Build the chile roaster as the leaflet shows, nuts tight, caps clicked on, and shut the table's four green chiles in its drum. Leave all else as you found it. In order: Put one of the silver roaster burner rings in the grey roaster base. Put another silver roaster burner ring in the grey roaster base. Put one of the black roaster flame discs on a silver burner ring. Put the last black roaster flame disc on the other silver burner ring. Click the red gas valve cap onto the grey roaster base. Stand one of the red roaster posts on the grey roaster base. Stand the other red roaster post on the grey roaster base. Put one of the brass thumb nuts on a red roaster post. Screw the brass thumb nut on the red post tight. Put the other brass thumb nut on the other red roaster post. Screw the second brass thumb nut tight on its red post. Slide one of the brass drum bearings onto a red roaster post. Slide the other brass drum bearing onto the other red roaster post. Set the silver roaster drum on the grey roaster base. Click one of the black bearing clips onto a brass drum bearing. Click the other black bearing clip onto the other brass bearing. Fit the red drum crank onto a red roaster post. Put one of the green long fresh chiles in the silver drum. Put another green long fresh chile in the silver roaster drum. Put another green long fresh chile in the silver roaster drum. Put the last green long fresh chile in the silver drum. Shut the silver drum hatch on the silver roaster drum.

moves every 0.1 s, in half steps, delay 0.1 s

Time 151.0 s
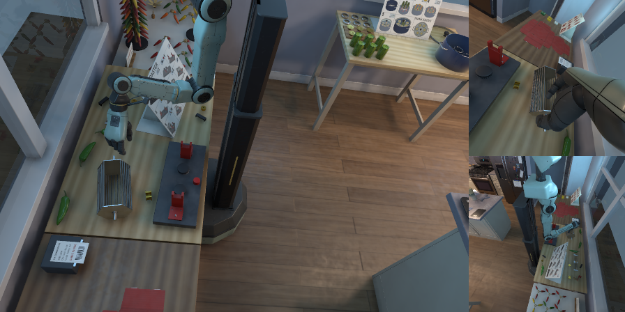C555 R427789449509599509481511402026t520525648i520588650m508552588r487548579e498758505

R407500591511506496500t500506499i500493499m500501500r500500499
R409502593510506497500t500499500i499500500m500501500r500500499
R412504596508506498500t500501500i500499500
R415506599508506498500t500498501i500502501m500500501r500500501
R420510602507506496500
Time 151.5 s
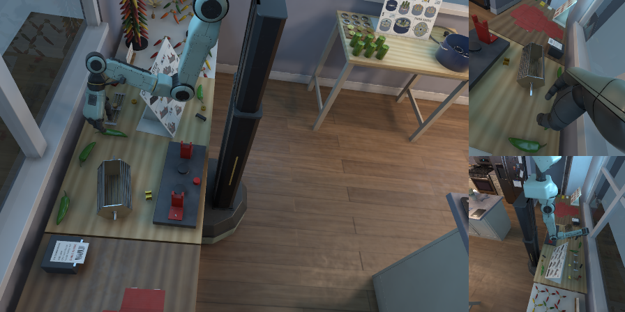C555 R403789475514598515476518404024t519527648i520585650m508553589r487548579e480756504

R425514604506504494500
R433520610504504493500
R443526616500504494500
R459532619498502492500
R477538622495502491500
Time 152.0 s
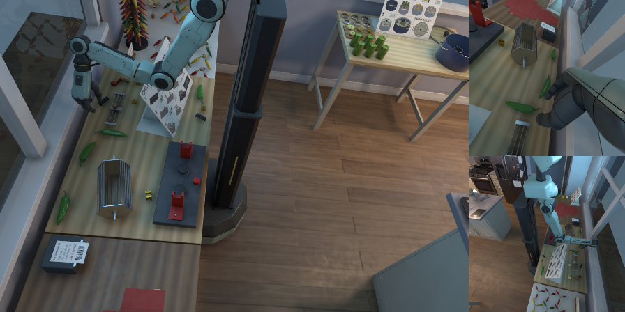C555 R385795505521597515474520406024t519526649i520586650m508553590r487548580e461750512

R497544620493500492500
R517550618493500490500
R540552611491500490500
R558554601489500491500
R569558590487502491500
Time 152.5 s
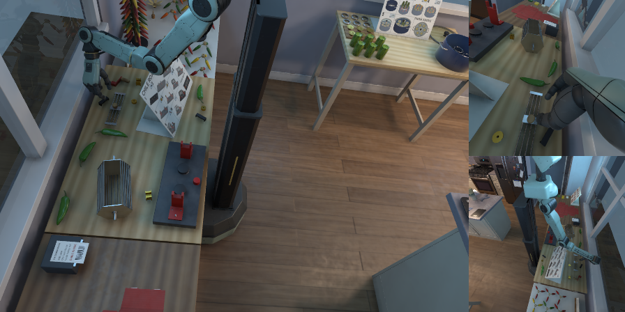C555 R390808537531595505475513404024t519526649i520586650m508553590r487548580e453744527

R574562578487502491500
R571564560488500493500
R558560541488500495500
R538546522491500499500
R521530506496500499500
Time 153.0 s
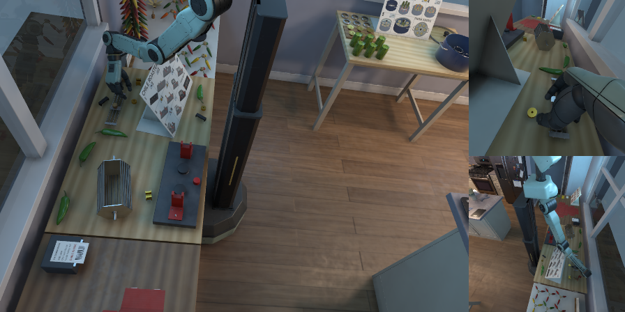C555 R408824553537593491474501403024t519526649i520586650m508553590r487548580e454741540

R508516500
R502506499
hold
hold
hold
hold
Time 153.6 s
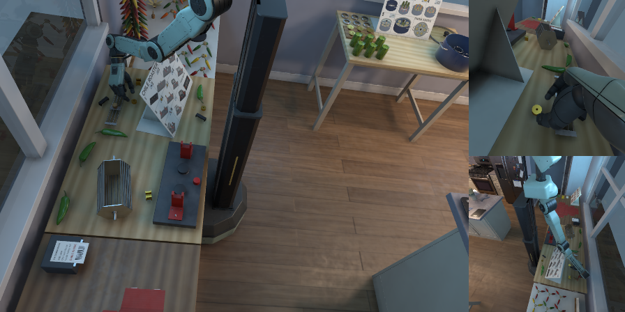C555 R410827553537593491474500403024t519526649i520586650m508553590r487548580e454740542

hold
R506512498499500502500
R514524498
R516530497
R514528498
R512526498
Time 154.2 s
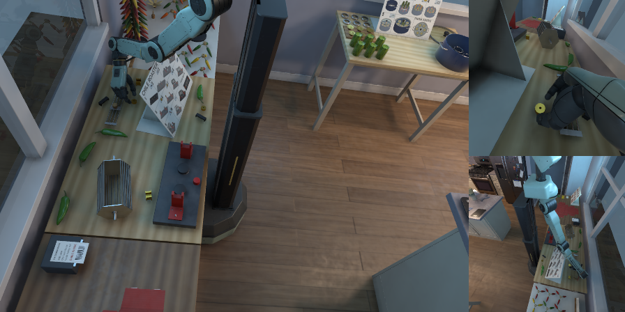C555 R412832553536593490474500403024t519526649i520586650m508553590r487548580e454740543

R510522497
R504512499
R502504499
hold
hold
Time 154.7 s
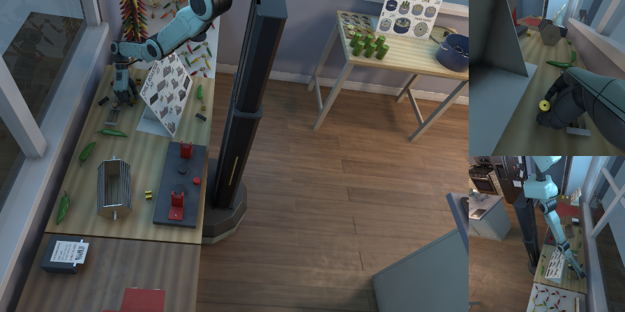C555 R414836553536593490474500403024t520527649i520586650m508553590r487548580e453739544

Rt500505500i500495500
Rt499506500i500494500
Ri500493500
Rt499506500i500493500
Rt499506500i501493500
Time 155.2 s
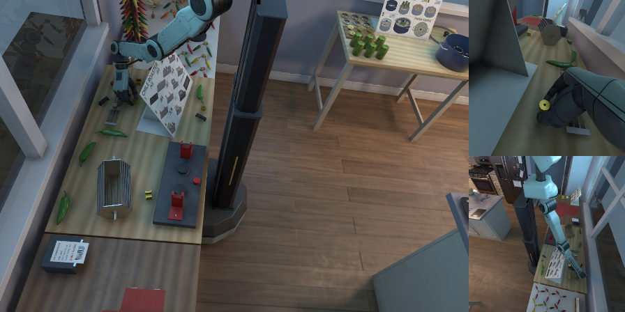C555 R414836553536593491474500403017t520530649i520580651m508553590r487548580e453739544

Rt499507499i501493499
Rt499508499i501493500
Rt499507498i501494499
Rt500514496i502488496m500500497r500500497
Rt501521494i503481493m500499496r500500496
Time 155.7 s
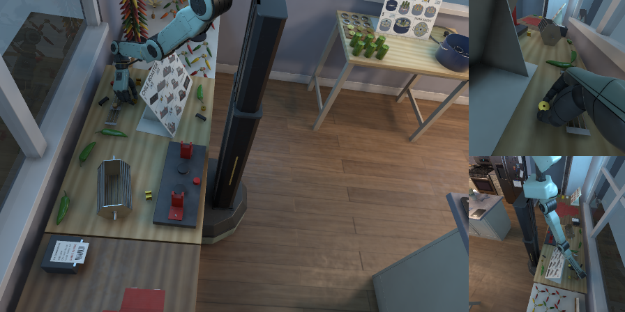C555 R414836553536593491474500403012t520533649i521574651m508553590r487548580e453739544

R501492498t501522494i503481493
R499470498m500500496r500500497
R493446496499508498500t502516496i502486496m500500496r500500497
R478428488499520498500t503514497i502488497m500500496r500500497
R459418477499526498500t503517496i502485495m500500496r500501497
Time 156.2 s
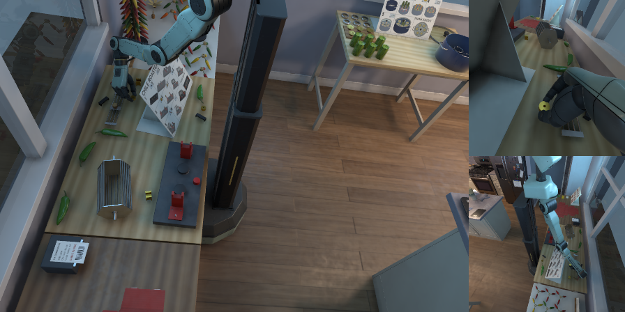C555 R413828552536593489470500405010t519534649i521573651m508552583r487549574e458743540

R437412465499526498500t503518495i502483494m500500496r500501497
R422412451500522500500t503520494i503480493m500500496r500501497
R418418437502518501500t504521494m500500497r500501497
R424426423503514503500m500501497
R433434410502510501500r500501498
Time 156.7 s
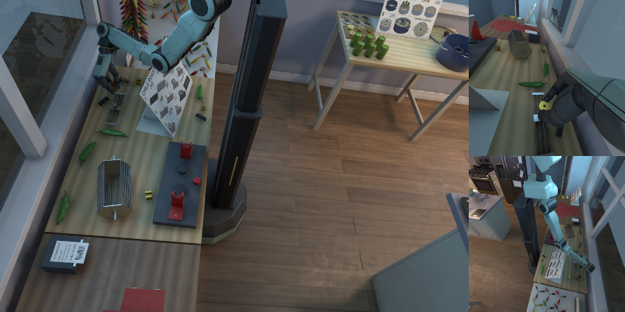C555 R394805539532593484451502413010t520534649i521573651m508553577r487550569e459746533

R445444396500502500500
R462456382500496500500
R478466373498492501500
R492468371498488499500
R499462373499488498500
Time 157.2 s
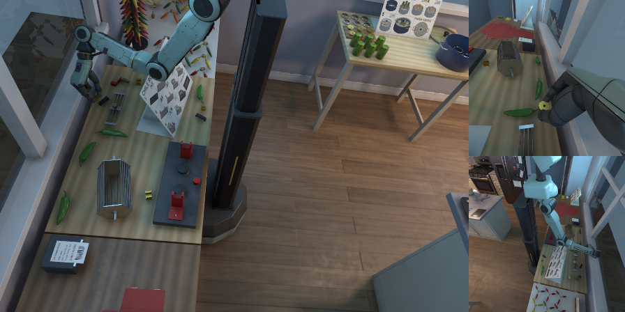C555 R383792509533594486453504412010t520534649i521573651m508553576r487551568e456747521

R502454376500492500500
R503444380500494500500
R504434384502494499500
R501426389500496500500
R501420393496498499500
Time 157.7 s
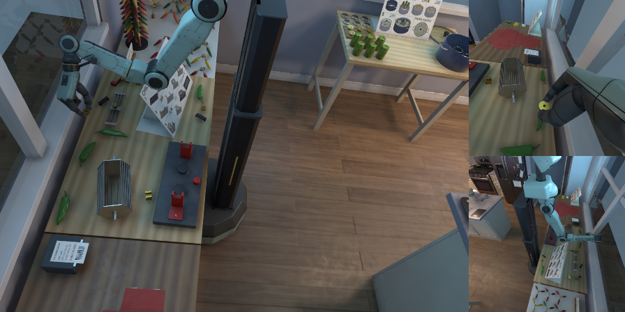C555 R383777476534594492460506408010t520534649i521573651m508553576r487551568e455747509

R508420403493500498500
R517424419491500499500
R525438440489502499500
R526456461492502500500
R519476480
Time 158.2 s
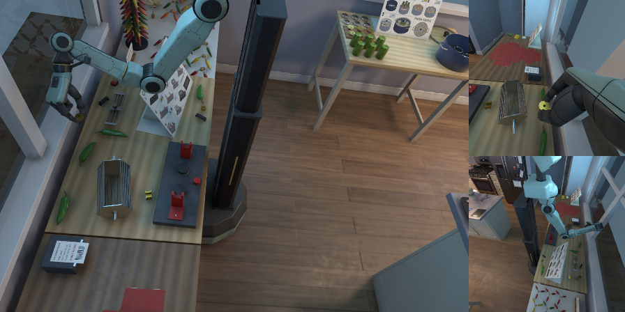C555 R387759455534593487460502408010t520534649i521573651m508553576r487551568e451745501

R508490493
hold
hold
R500500500498500501500
hold
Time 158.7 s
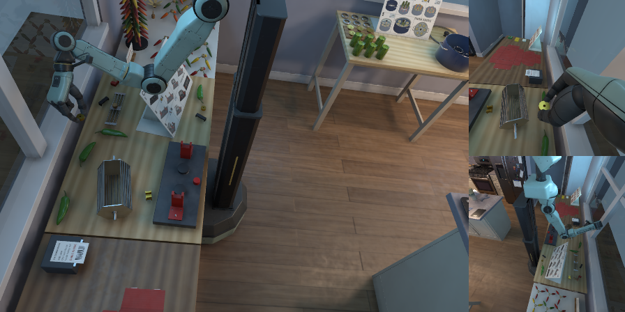C555 R389756452534593485460500408010t520534649i521573651m508553576r487551568e452746500

hold
B500500499
B498500496
Rt504520494m500501500r500501500 B495500492
B493500487
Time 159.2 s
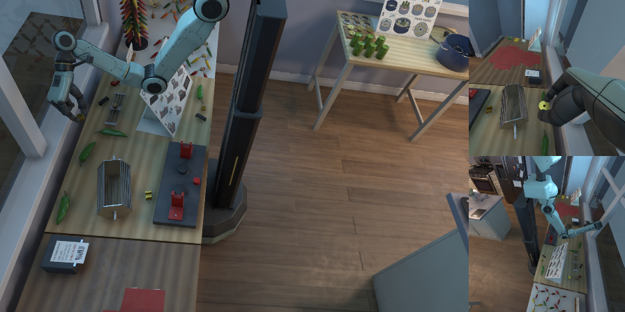C555 R389756453534593484459500409010t520534649i521573651m508553576r487551568e452746500

B490500482
B488500477
R501500502 B485500473
Rt503518495i503482494 B483501469
Rt502512497i501488496r500500499 B481501464
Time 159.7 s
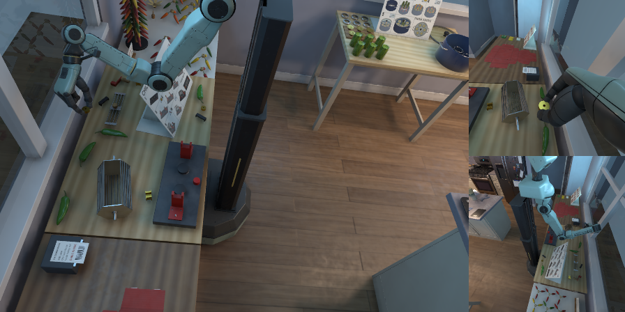C555 R392756464532593482452500412011t521534649i521574651m508554576r486552568e458746505

Rt502509498i501490497 B479501461
R501498502 B476501458
B474501454
Rt501510498 B473501450
B471501447
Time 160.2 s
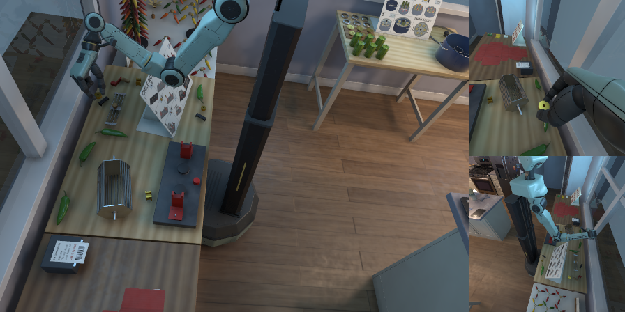C555 R399756484529593477438499421012t522534649i521574651m508554576r487552567e471746514

B469502444
B468502441
B467502440
B465502438
B464502435
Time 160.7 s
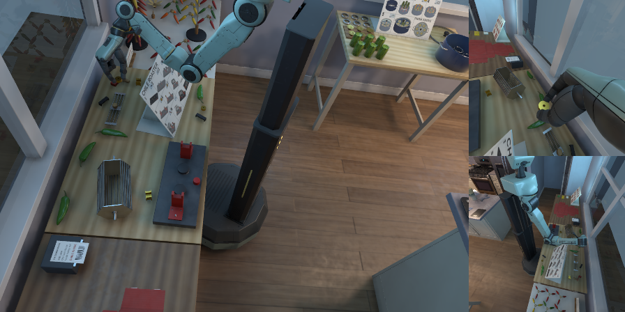C555 R415756510523593471422499437012t522534649i521574651m508554576r487552567e491746523

B463503433
B463503432
Rt500510498 B462503432
R500500500 B462503432
B462503431
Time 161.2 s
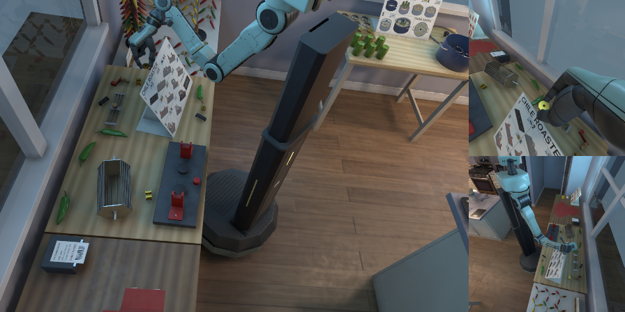C555 R440756535514593466408499460012t522534649i521574651m508554576r487552567e516746527

B462503432
B461503432
B461503432
B463503432
B464503434
